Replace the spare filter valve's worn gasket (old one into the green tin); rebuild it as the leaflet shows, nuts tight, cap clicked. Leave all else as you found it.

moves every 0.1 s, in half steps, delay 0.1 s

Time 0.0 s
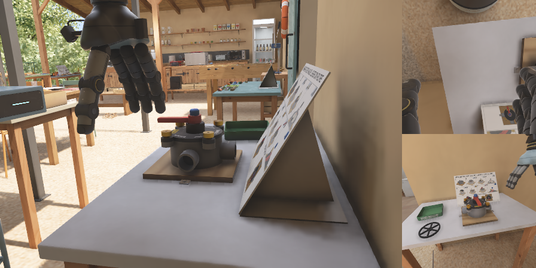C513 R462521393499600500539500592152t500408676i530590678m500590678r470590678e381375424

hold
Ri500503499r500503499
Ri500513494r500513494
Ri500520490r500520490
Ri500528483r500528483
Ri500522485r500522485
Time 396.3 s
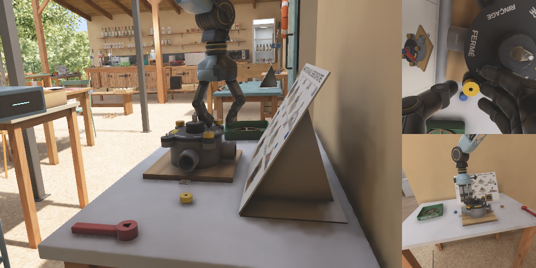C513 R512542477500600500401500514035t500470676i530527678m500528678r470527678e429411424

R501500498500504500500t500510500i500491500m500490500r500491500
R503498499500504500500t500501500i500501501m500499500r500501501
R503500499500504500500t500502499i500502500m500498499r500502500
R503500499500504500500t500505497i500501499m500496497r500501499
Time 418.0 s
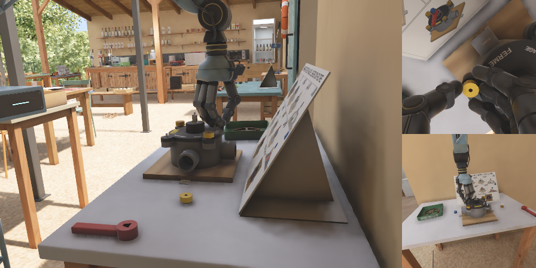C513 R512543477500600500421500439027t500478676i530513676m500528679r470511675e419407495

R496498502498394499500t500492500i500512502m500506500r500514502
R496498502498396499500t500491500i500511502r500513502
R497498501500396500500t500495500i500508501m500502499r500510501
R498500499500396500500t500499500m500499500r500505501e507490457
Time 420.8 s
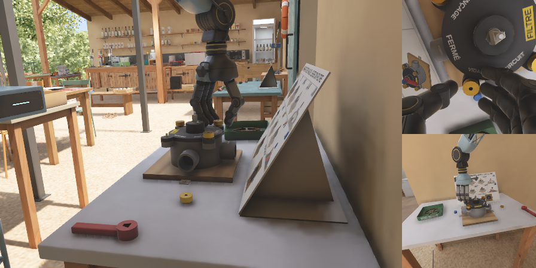C513 R512542476500600500413500549034t500470676i530528678m500528678r470528678e428408429

R501500503500436500500
R500500500
hold
hold
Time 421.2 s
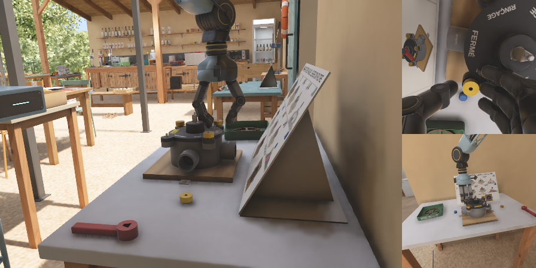C513 R512543477500600500401500513034t500470676i530528678m500528678r470528678e430411424

hold
R503500499t500503500i500497500m500497500r500497500
R503500499500502500500t500506500i500494500m500494500r500494500
R503500499500504500500t500509500i500491500m500490500r500490500
R500500500500506500500t500511500i500489500m500500499r500489500
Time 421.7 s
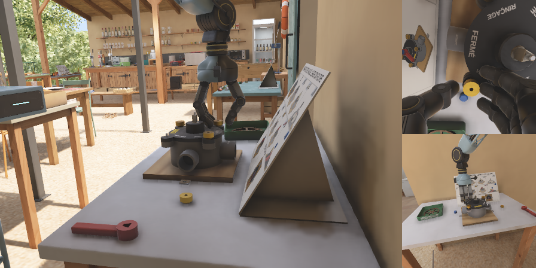C513 R512543477500600500401500515030t500473676i530524678m500526679r470524678e430411424

Rt500502499i500500499m500497499r500500499
R503500499500510500500t500507496i500500498m500494497r500500498
R501500498500538500500t500512493i500497497m500488496r500497497
R499500497500572500500t500514493m500487496r500494498
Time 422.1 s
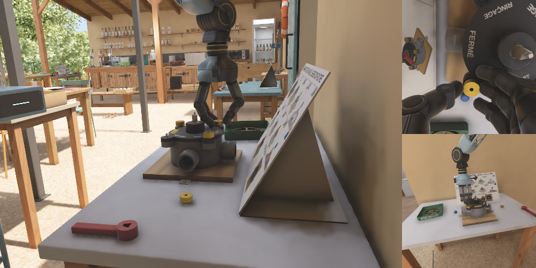C513 R512543476500600500402500521023t500480674i530519676m500526678r470519677e430411424

R498500499500592500500t500514494i500493498m500484496r500493498
R497498498500600500500t500513495
R497498498501602498500
R497498498501604498500t500513495i500498500m500483495r500498500
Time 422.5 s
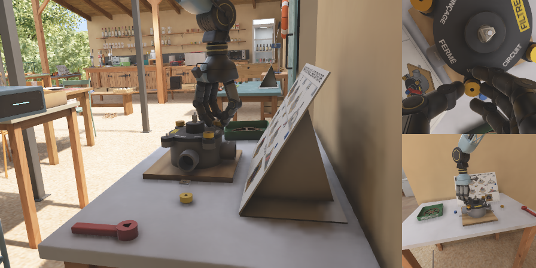C513 R512543476500600500434500576021t500482673i530513674m500527678r470512675e428407431

R497498501500606500500t500514495m500482495
R497498501500606500500
R497498501500606500500i500499500r500499500
R497498501500604500500
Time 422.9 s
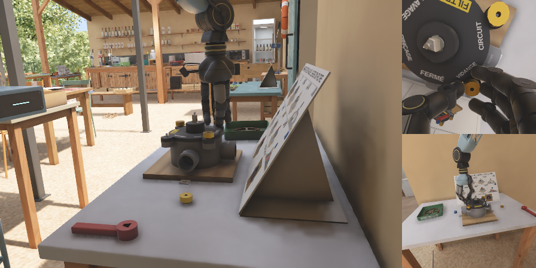C513 R511543476500600500503500600021t500482674i530511674m500527679r470511675e426403440

R499500502500604500500
R501498503500606500500t500515494i500498500m500481494r500499500
R501498503500606500500
R501500503500606500500
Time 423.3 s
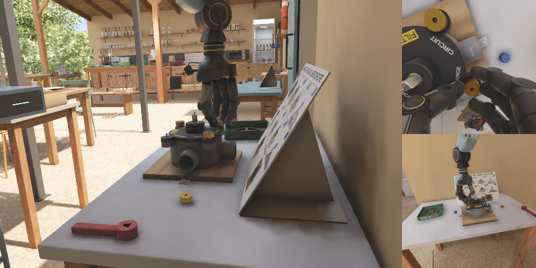C513 R510543476500600500569500572021t500482674i530510674m500526679r470510675e424400450

R501500503500606500500
R502498501500600500500
R503498499500568500500
R503498499500530500500
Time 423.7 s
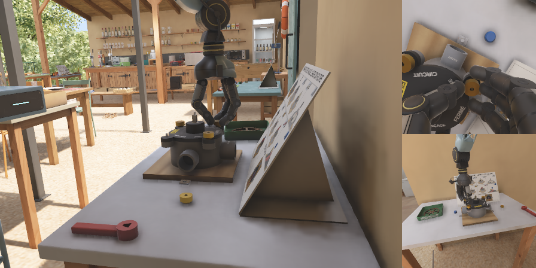C513 R510543477500600500600500510021t500482674i530509674m500526679r470510675e422399460

hold
hold
R503500499500522500500
R503500499500546500500
